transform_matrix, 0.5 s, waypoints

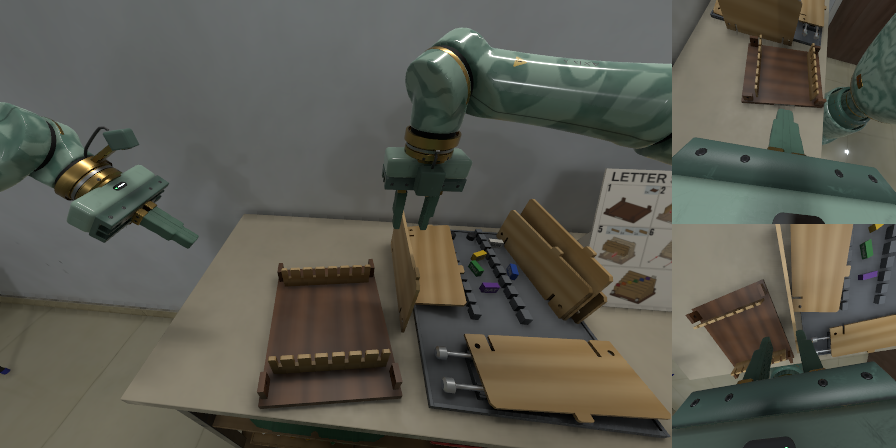R 522 -126 1011, 0 0 -100, -6 -100 0, 34. L 483 240 1005, -7 -70 -71, -100 9 0, 0. Base. Head 0 39. Camera 207 0 1259, 78 0 -63, 0 -100 0
right matrix: 0.998 -0.056 -0.001 0.522 -0.056 -0.998 0.000 -0.126 -0.001 0.000 -1.000 1.011; gripper: 0.034
left matrix: -0.064 -0.996 -0.067 0.483 -0.707 0.092 -0.701 0.240 0.705 0.002 -0.710 1.005; gripper: 0.000
base: 0.000 0.000 0.000
head: 0.002 0.681

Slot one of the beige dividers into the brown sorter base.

right matrix: 0.995 -0.098 0.005 0.552 -0.098 -0.995 0.001 -0.146 0.005 -0.001 -1.000 0.978
left matrix: -0.064 -0.996 -0.067 0.483 -0.707 0.093 -0.701 0.240 0.704 0.002 -0.710 1.005
